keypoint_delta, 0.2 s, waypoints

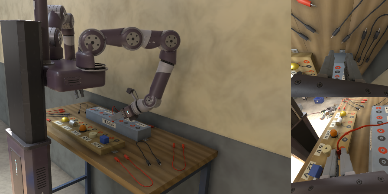R -133 400 1147, -80 50 33, 38 0 92, 11. L -415 410 1568, 30 93 -20, 76 -11 64, 27. Base. Camera 1348, 1 25 97, 100 -5 0

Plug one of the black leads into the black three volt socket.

R500501500504499510495499490 L497530520492499468484493478 B500500500
